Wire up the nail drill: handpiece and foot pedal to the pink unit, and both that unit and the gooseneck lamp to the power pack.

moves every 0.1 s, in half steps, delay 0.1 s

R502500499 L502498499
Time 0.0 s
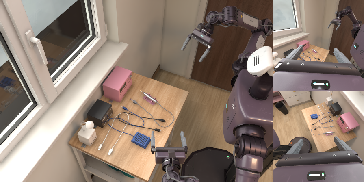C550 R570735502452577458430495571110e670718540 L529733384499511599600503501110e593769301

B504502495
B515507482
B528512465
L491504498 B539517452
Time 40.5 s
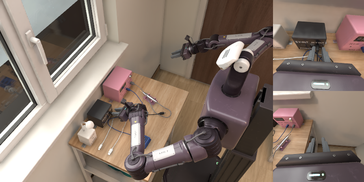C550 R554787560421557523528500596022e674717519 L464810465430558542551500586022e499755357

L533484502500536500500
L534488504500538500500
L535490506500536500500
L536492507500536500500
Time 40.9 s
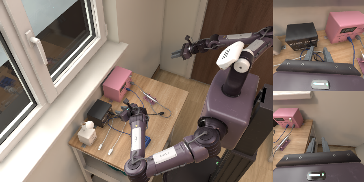C550 R554787560421557523528500596022e674717519 L472807466443558559572500569034e499749349

L536492507500538500500
L537496505500538500500e503480480
L537496505500536500500
L538496506500536500500
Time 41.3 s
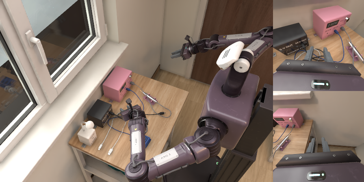C550 R554787560421557523528500596022e674717519 L480806468462558572589500546034e500745343

L540498506500538500500
L539498504502538499500
L539498504502536499500
L539498504500536500500
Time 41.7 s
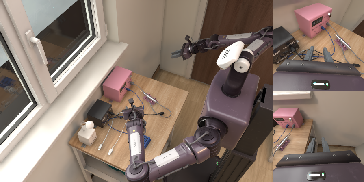C550 R554787560421557523528500596022e674717519 L488806469484558580598500519034e501743341

L539500504500538500500
L539500504500538500500
L539500504500536500500
L539502504500536500500
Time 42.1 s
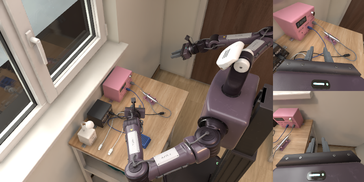C550 R554787560421557523528500596022e674717519 L497806471507558581600501491034e500742342

L538502502500536500500
L537500500500536500500
L538502502499538498500
L539504501499538498500
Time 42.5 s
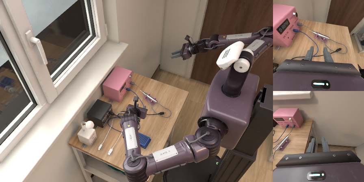C550 R554787560421557523528500596022e674717519 L505807472530558576593500464034e498741347

L537504500500536500500
L536504499500536500500e487486546
L537506498500536500500e487486551
L537506498500536500500e489486554
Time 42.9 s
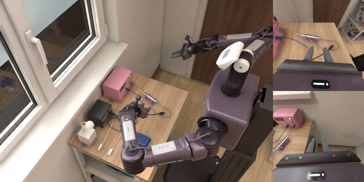C550 R554787560421557524528500596022e674717519 L513808472550558564579500439034e495738356

L536506499502536499500
L533510498500536500500
L533510498500538500500
L533510498500538500500
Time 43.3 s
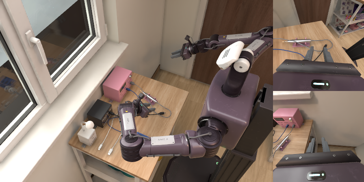C550 R554787560421557524528500596022e674717519 L521810472566558548559500419034e494735367

L532512496500536500500
L529514495500536500500
L528516496500536500500
L525516495500532500500
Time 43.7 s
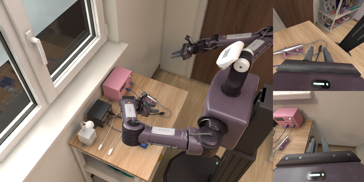C550 R554787560421557524528500596022e674717519 L527813472577557527534500406034e494732383

L518512495500524500500
L509508495500516500500
hold
L504500498
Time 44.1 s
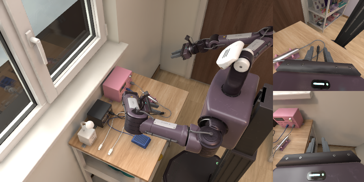C550 R554787560421557523528500596022e674717519 L531816472581557514517500402034e497731394

hold
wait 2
L506506499500502500487
L512514500
L517524502
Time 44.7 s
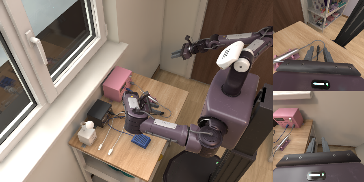C550 R554787560421557524528500596022e674717519 L531817472581557514517500401034e498731395

L523528504503502501500
L522526502
L516520500
L511514499
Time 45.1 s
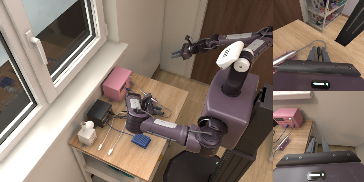C550 R554787560421557523528500596022e674717519 L535822473581557513516501401021e498735398

L506508499
hold
hold
L501498497500500500479
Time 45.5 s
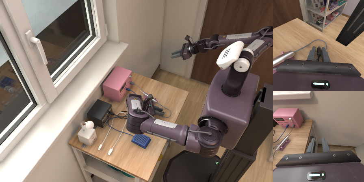C550 R554787560421557523528500596022e674717519 L537825473581557513516501401021e499736398

hold
hold
hold
hold
hold
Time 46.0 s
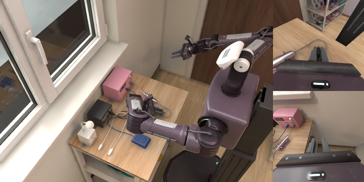C550 R554787560421557523528500596022e674717519 L537825473581557513516500401012e499736398

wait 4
L501492497
L501482497500498500500
L500472500500492500500
L499466503500486500500
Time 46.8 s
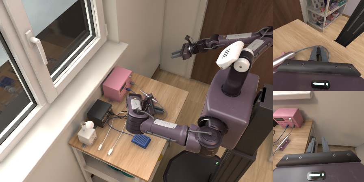C550 R554787560421557523528500596022e674717519 L537822473581557514517500402012e498735397

L496466505500478500500
L490468508500468500500
L487472509502464499500
L483474511502464499500
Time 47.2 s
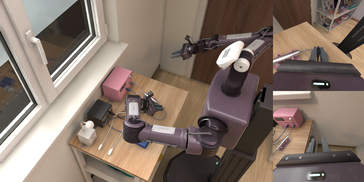C550 R554787560421557523528500596022e674717519 L535815475576557530537500407012e495735387

L482476512500464500500
L478478514500464500500
L476480515500464500500
L475482514500464500500
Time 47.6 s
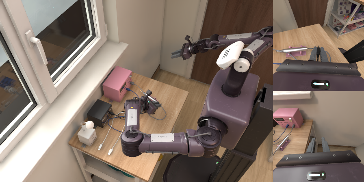C550 R554787560421557523528500596022e674717519 L530810479565557550561500421012e494738374

L474484515502462499500
L472486515502462499500
L471488514500464500500
L469488515501464502500
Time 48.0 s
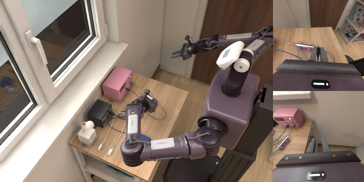C550 R554787560421557523528500596022e674717519 L524807482549557566581500441012e494741365

L469490515501464502500
L469492515500464500500
L469494515500464500500
L468496513500464500500
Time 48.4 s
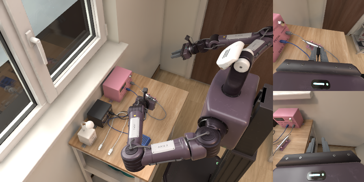C550 R554787560421557523528500596022e674717519 L517806486528557577594500466012e495743360

L467498511500462500500
L467498511501462502500
L468498513501464502500
L467502511500464500500
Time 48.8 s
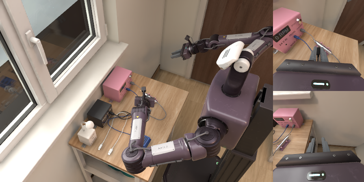C550 R554787560421557523528500596022e674717519 L509805489505557582600500494012e496746359

L467502511500464500500
L469502510501464502500
L468504508501462502500
L468506508500462500500
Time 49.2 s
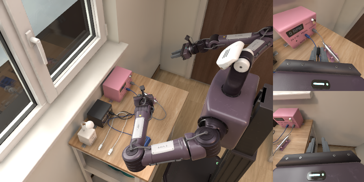C550 R554787560421557523528500596022e674717519 L502806492482557580598500522012e496749363

L470508508500464500500
L470508508500464500500
L470506508500464500500
L471510505501464502500
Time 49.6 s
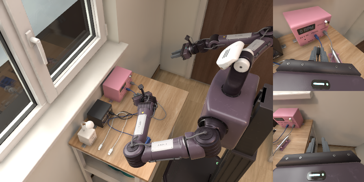C550 R554787560421557523528500596022e674717519 L495808495461558572588500548012e497754369

L472510504501464502500
L472510504500462500500
L472512504500462500500
L474514503500464500500
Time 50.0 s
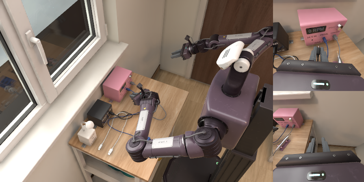C550 R554787560421557524528500596022e674717519 L488811496442558558570500571012e500759378

L474514503500464500500
L476512502500466500500
L479510503501474502500
L481506503501482502500
